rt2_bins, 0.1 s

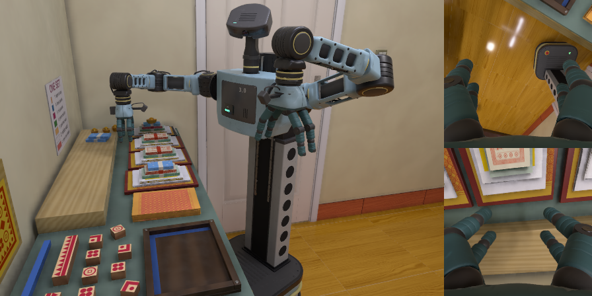R 446 -305 76, 0 1 -100, 50 87 1, 65, tips 19 -41 131, 19 41 131, -19 41 131, -19 -41 131. L 367 435 235, 0 0 -100, 0 -100 0, 112, tips 19 66 131, 19 -66 131, -19 -66 131, -19 66 131. Base. Camera 933 881 472, -60 -72 -34, -77 64 1

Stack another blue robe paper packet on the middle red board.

0 130 109 128 128 128 126 104 128 128 128 128 128 128 128 128 128 128 128 128 128 128 128 128 128 128 0 128 128 128 128 128 128 128 128 128 128 128 128 128 128 128
